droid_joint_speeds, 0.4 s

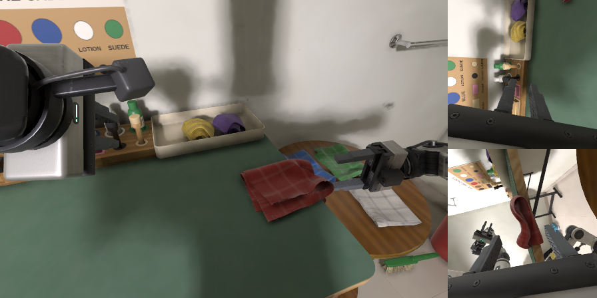R joints 67 71 -94 68 -3 84 -26, 432 -331 796, 11 98 -14, -2 -14 -99, 76. L joints 114 41 -84 139 69 -92 1, 396 97 978, 76 -9 -64, -64 8 -77, 24. Torso joints 247. Base. Head -10 37. Camera 126 -15 1134, 79 -14 -60, -17 -99 0

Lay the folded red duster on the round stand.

[-0.02, -0.01, 0.00, 0.06, 0.00, -0.07, -0.01, 0.31, 0.00, 0.00, 0.00, 0.00, 0.00, 0.00, 0.00, 0.78, 0.000, 0.000, 0.000, 0.000, 0.00, 0.00]
